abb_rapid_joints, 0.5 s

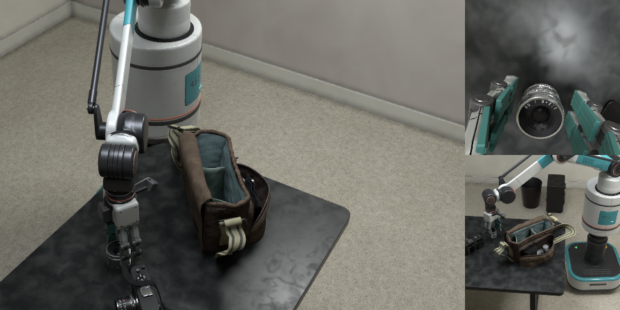R joints 71 69 121 0 90 58, 301 -773 50, 0 0 -100, 78 -63 -1, 66. Torso joints 88. Camera 889 -1733 1204, -26 74 -62, 93 37 5
MoveAbsJ [70.7,69.1,121.3,-0.2,90.0,58.3], vmax, fine, tool0;
g_MoveTo 66.4;
Set_torso [88.2];

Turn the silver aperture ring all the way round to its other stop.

MoveAbsJ [70.7,69.1,121.2,-0.2,90.1,58.3], vmax, fine, tool0;
g_MoveTo 40.4;
